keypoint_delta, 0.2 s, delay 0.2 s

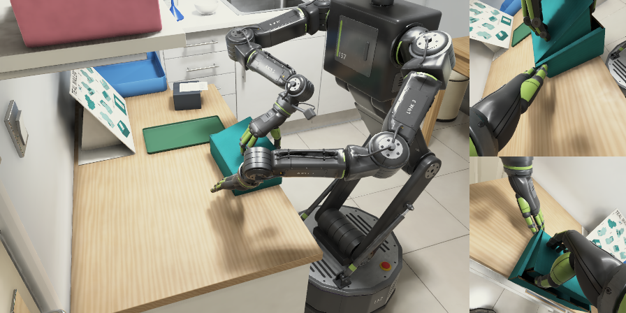R 61 684 958, -8 100 -1, -94 -8 -34, 74, tips 14 2 124, 21 90 125, 4 92 124, -13 90 122, -27 91 109. L 6 753 809, 6 99 -8, 54 -10 -83, 30, tips 55 -104 74, 27 -144 97, 4 -153 102, -17 -145 97, -40 -123 85. Base. Camera 1589, -2 59 81, 100 3 0

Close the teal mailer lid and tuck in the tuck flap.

R524510511502492499544509515t501519499i500491500m500494500r500500500l499499500 L502501484496500503502499496t500500500i500501500m500500500r500500500l500501501 B500500500
